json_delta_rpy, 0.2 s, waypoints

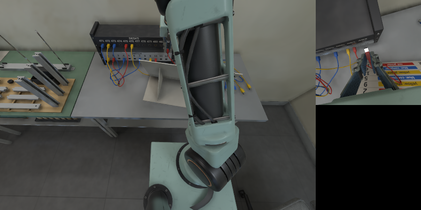R 598 98 942, 30 2 -95, 2 -100 -1, 13. Base. Camera -14 137 1405, 49 1 -87, 3 -100 0

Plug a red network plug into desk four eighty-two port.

{"arm": {"position": {"x": 14.8, "y": 1.7, "z": 0.5}, "rotation": {"roll": 0.1, "pitch": -0.1, "yaw": -0.2}, "grip": 0.00}, "base": {"forward": -0.3, "left": -0.1, "turn_left": 0.0}}
